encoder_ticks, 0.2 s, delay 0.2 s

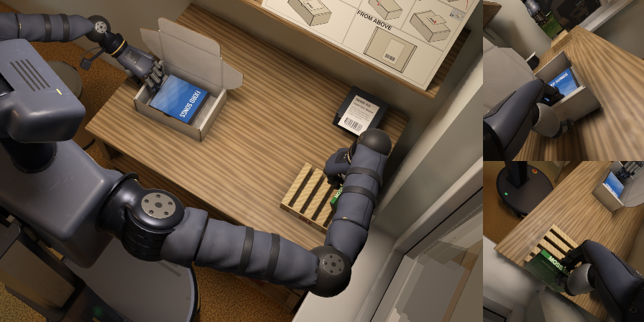R joints 61 72 -68 84 94 -82 -84, 467 -487 954, 2 -43 -90, -5 90 -43, 6, tips 16 36 123, 21 58 125, 4 56 124, -13 54 122, -27 55 110. L joints 56 48 -86 82 125 -43 -82, 494 157 827, 1 -21 -98, -8 97 -21, 24, tips 15 -28 124, 20 -66 125, 4 -66 126, -12 -66 121, -28 -69 109. Torso joints 761. Base. Camera -125 -498 2228, 37 19 -91, 52 -85 3
2745,2872,1276,3008,3113,1111,1095,6,16,36,123,21,58,125,4,56,124,-13,54,122,-27,55,110,2682,2596,1068,2983,3466,1559,1112,24,15,-28,124,20,-66,125,4,-66,126,-12,-66,121,-28,-69,109,761,0,0,2048

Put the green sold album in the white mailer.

2777,2874,1318,3023,3242,1057,1111,0,16,48,120,20,49,122,4,53,123,-12,51,120,-27,55,110,2681,2596,1068,2983,3466,1559,1111,24,15,-28,124,21,-66,125,4,-66,126,-12,-66,121,-28,-69,109,761,0,0,2048
